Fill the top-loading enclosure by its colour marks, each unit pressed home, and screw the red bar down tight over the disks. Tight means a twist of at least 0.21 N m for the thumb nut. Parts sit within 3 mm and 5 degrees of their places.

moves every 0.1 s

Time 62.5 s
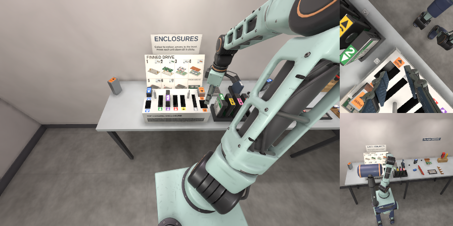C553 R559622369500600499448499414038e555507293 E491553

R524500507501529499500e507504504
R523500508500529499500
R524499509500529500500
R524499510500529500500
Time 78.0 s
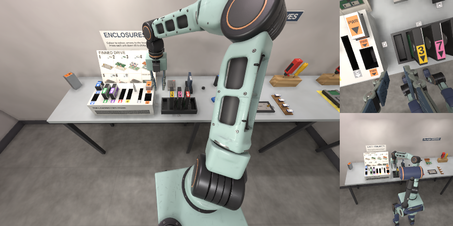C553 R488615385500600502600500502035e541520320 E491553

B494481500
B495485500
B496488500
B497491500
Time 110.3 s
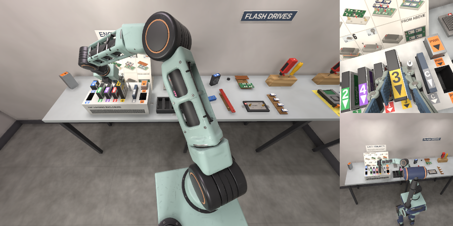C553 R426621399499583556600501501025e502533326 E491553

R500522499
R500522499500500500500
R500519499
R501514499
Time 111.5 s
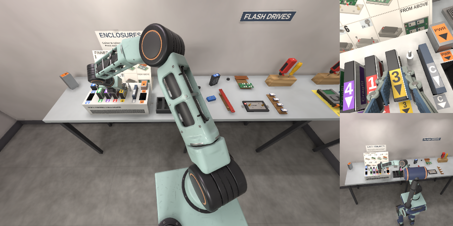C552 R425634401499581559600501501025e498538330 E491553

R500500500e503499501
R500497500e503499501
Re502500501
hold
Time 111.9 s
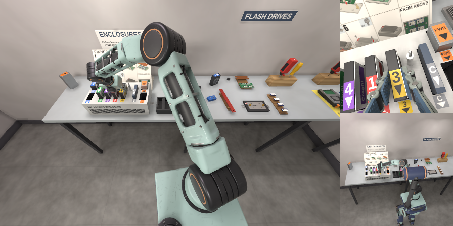C553 R426633400499582557600500500025e499538329 E491553

hold
R500499500499500500510
hold
hold
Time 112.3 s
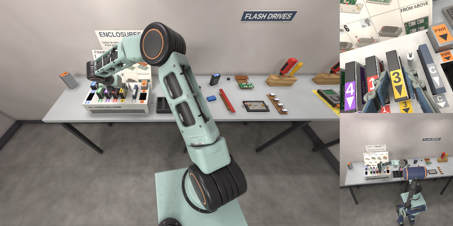C553 R426633400499582557600501501035e499538329 E491553

hold
R501499499
R501489500
R500478500
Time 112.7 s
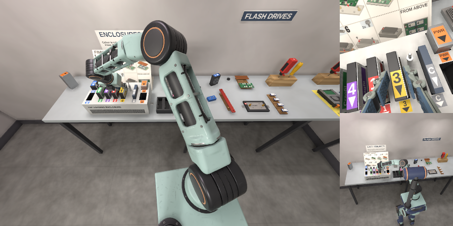C553 R426630400499583556600501501035e500537328 E491553

R500469500
R500465500
R500469500
R500479500
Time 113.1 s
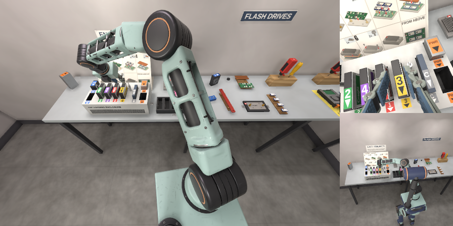C553 R426616400499583556600501501035e502532325 E491553

R500489500
R500497500
hold
hold
hold
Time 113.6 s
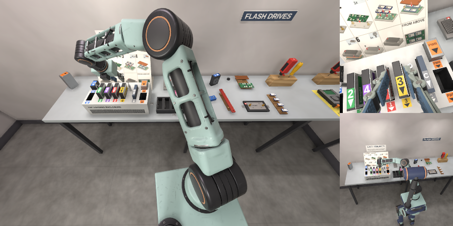C553 R426614400499583556600501501035e503531325 E491553

hold
hold
R499501500
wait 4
B501497500
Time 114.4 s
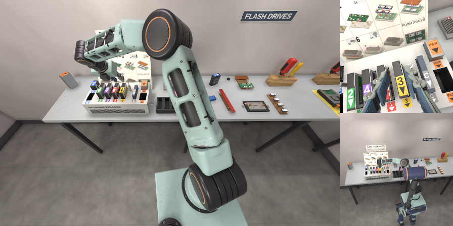C553 R426614400499583556600501501035e502531325 E491553

B501494500
B501491500
B502488500
B503484500
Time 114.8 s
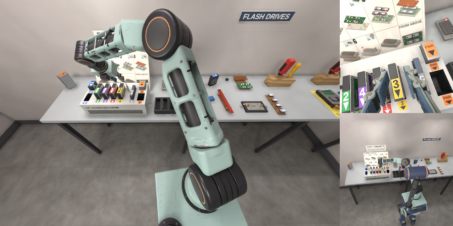C553 R426614400499583556600500500035e502531325 E491553

B504481500
R501500500 B504479500
B504477500
B504474500
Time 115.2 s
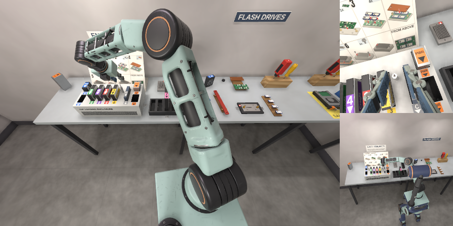C553 R426615400499583556600501500035e501531324 E491553

B505472500
B506470500
B506468500
B506466500
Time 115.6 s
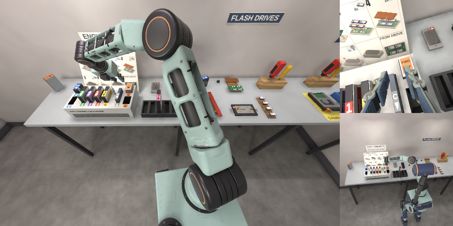C553 R426615400499583556600500500035e501531324 E491553

B506465500
B507463500
B507462501
B507462501
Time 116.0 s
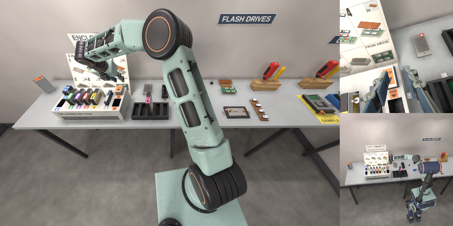C553 R426615400499583556600501501035e500531324 E491553

B507462500
B507461500
B507461500
B507462500
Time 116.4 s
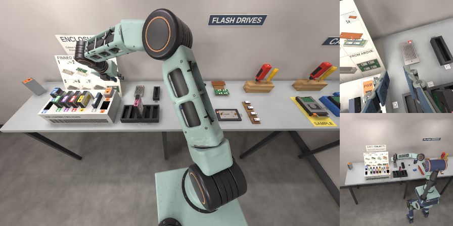C553 R426614400499583556600501501035e500531324 E491553

B507463500
B506463500
B506464500
B506465500
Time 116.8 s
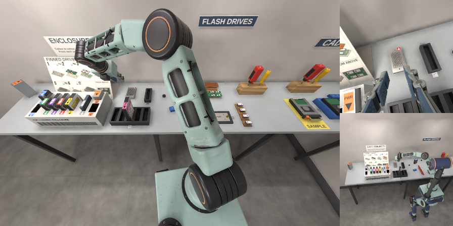C553 R426614400499583556600501501035e500531324 E491553

B506467500
B506469500
B506471500
B505473500
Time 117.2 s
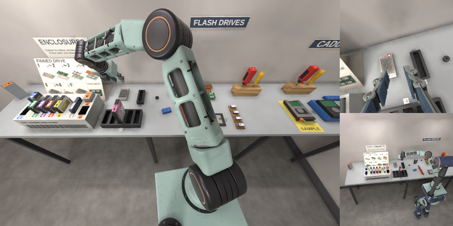C553 R426615400499583556600501501035e501531324 E491553

B504475500
B504478500
B504481500
B503483500
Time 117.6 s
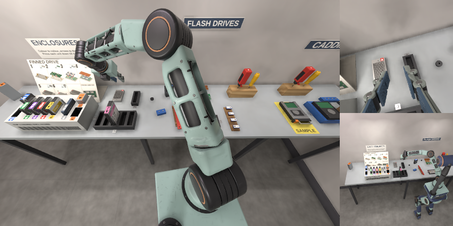C553 R426615400499583556600501501035e502531324 E491553

B502486500
B502489500
B502492500
B501496500
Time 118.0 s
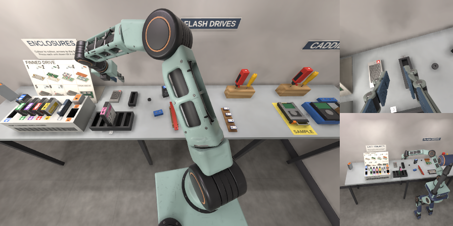C553 R426615400499583556600501501035e502531325 E491553

hold
hold
hold
hold
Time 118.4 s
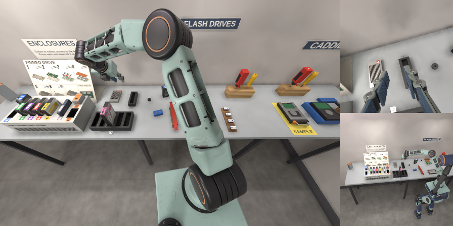C553 R426615400499583556600501501035e502531325 E491553

R508496502500499500503
R517493505500497500511
R531500509500495500500
R542512511500492500512
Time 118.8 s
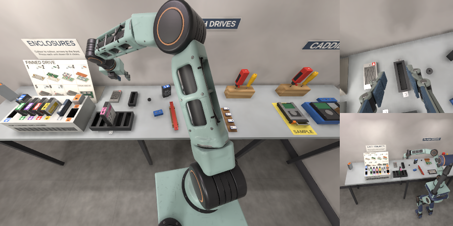C553 R436614403496582556600500507048e509527324 E491553

R548518513500491500500
R549518513500492500511
R548518513500492500500e535494500
R547518513500492500510e535497501
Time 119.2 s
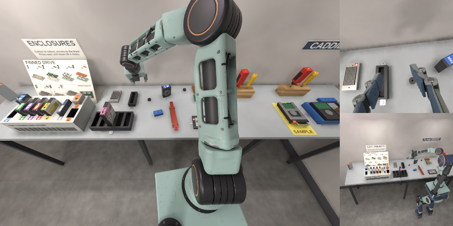C553 R457623408489582556598500520065e525523323 E491553

R548518513500492500500
R548518513501491500510
R548518513501491500500
R549518513500492500511
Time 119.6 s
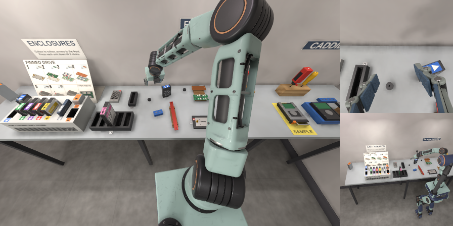C553 R479631414481581555595500533081e539523323 E491553

R545517513500492500500
R541516512500493500505
R532512509500495500500
R522507506500497500500
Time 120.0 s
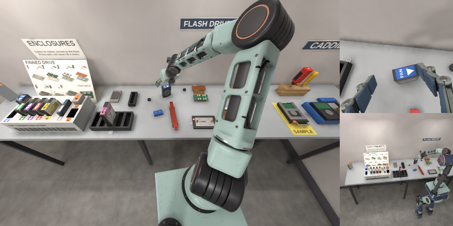C553 R495637419476581553591500541090e553527325 E491553

R510503503500498500500
hold
hold
hold
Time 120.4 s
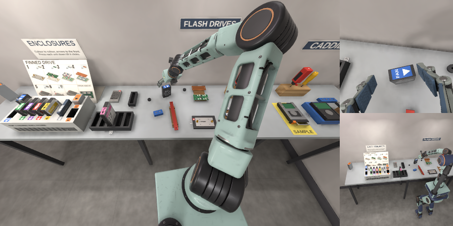C553 R497637419475581553591500543090e557529325 E491553

R504509501500502500500e495501503
R507519502500504500500e490503506
R505523504
R501520505
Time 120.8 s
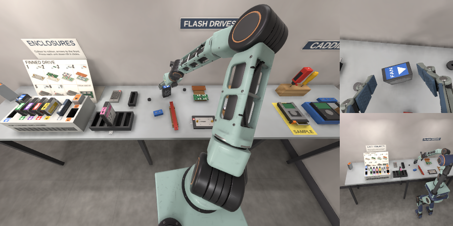C553 R499645421477581553592500539090e554530328 E491553

R499517504
R498514503
R499508502
hold
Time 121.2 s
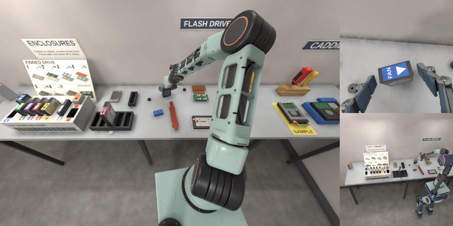C553 R498650422477581553592500539090e551533331 E491553

hold
R500499500500500500460
R500500500500500500460
R500500500500500500460
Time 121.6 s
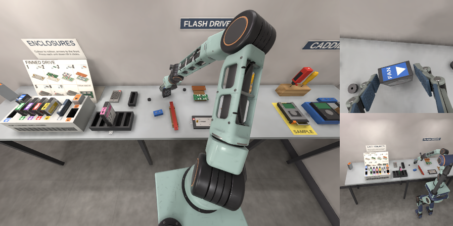C553 R498650422477581553592500539071e551533331 E491553

R500500500500500500460
R500500500500500500460
R500500500500500500490
R500500500500500500490
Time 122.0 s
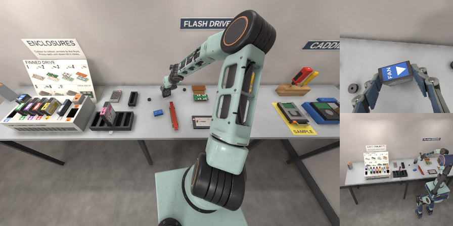C553 R498650422477581553592500539065e551533331 E491553

R500500500500500500490
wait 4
R501488499
R504475498500501500500
R510467492500507499500
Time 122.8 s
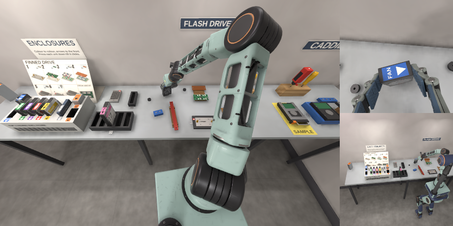C553 R499644422477581554592500539065e553531328 E491553

R517466485500514499500
R523469478501521499500
R531474473500527499500
R534478471500529498500
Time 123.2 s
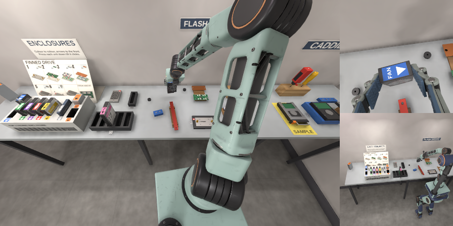C553 R509631413495581558600499510065e544516314 E491553

R536480471499529498500
R536480470499530498500
R535481469499530498500
R536480469499530498500e495490479
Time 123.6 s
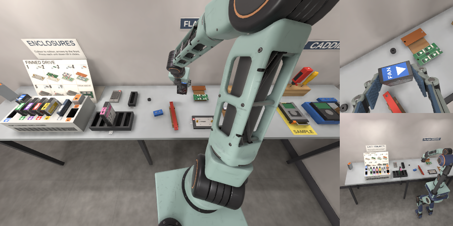C553 R524622399522581554594497465065e538508301 E491553

R535480469499529499500e498492482
R536480469499530499500
R535480469498530499500
R535480470498529499500
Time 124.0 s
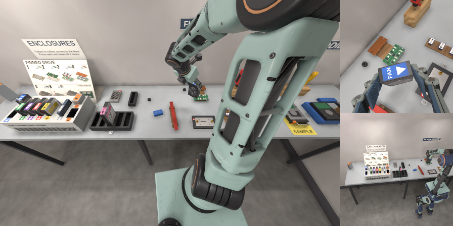C553 R540613386544582538570495429065e537505293 E491553

R536480469498530499500
R535480469499529499500
R535480469499529498500
R534480470498529499500
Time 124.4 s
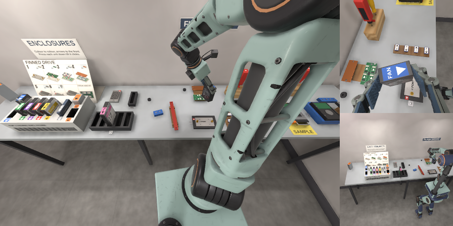C553 R555604372556582514533494406065e536503289 E491553

R530482473498526500500
R523487480499519499500
R516491486499513499500
R507496493499507499500
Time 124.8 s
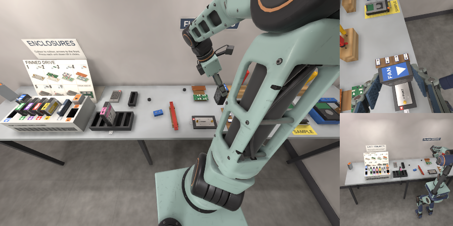C553 R565598362557582495503492400065e537503288 E491553

R502499498
hold
hold
hold
B500501500
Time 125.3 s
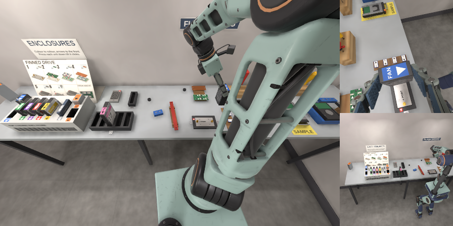C553 R566598362558581493501491400065e538503288 E491553

B500502500
B500503500
B501504500
B501506500
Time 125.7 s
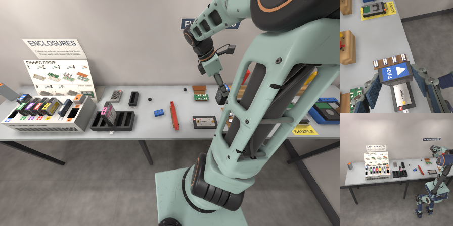C553 R566598362558581493501491400065e538503288 E491553

B501507500
B501508500
B502509500
B502511500
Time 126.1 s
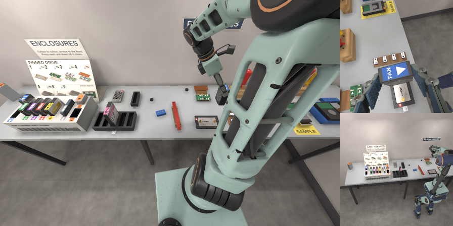C553 R566598362558581493501491400065e538503288 E491553

B502512500
B502513500
B502514500
B502515500
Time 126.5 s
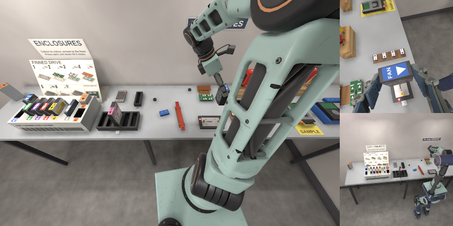C553 R566598362558581493501491400065e538503288 E491553

B502516500
B503517500
B503518500
B503520500
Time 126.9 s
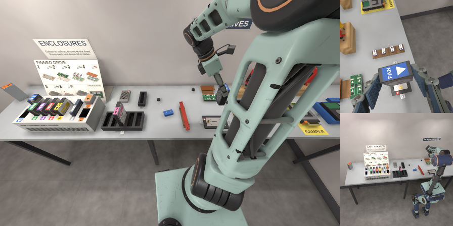C553 R566598362558581493501491400065e539503288 E491553

B503522500
B503522500
B504523500
B504524500
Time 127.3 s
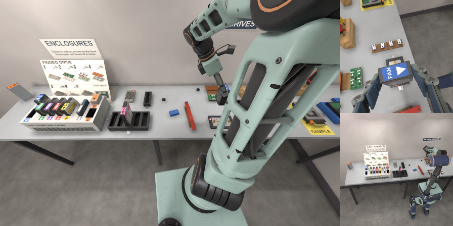C553 R566598362558582493501491400065e539503288 E491553

B504525500
B504525500
B504527500
B504528500
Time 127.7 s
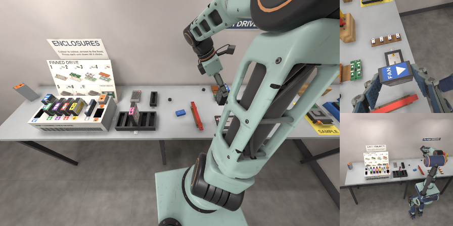C553 R566598362558582493501491400065e539503288 E491553

B504529500
B504529500
B505530500
B505531500
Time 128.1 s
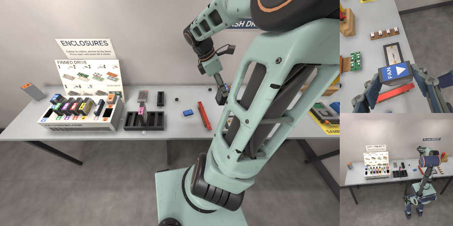C553 R566598362558581493501491400065e539503288 E491553

B505533500
B505534500
B505534499
B505534499
